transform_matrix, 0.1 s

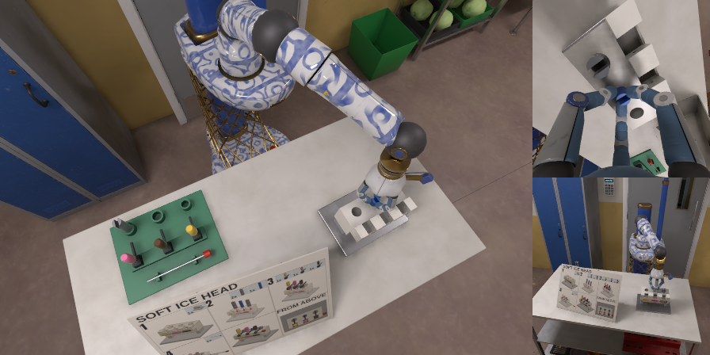R 681 48 138, 15 -2 -99, 39 -92 8, 16, tips 0 -15 147, 14 8 146, -14 8 147. Base. Camera 747 -327 886, -34 20 -92, 54 84 -2
matrix: 0.909 0.388 0.151 0.681 0.395 -0.918 -0.017 0.048 0.132 0.075 -0.988 0.138; gripper: 0.016; thumb: 0.000 -0.015 0.147; index: 0.014 0.008 0.146; middle: -0.014 0.008 0.147
base: 0.000 0.000 0.000

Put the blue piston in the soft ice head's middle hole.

matrix: 0.909 0.389 0.148 0.682 0.396 -0.918 -0.017 0.048 0.129 0.074 -0.989 0.140; gripper: 0.019; thumb: 0.000 -0.017 0.146; index: 0.015 0.009 0.146; middle: -0.016 0.009 0.147
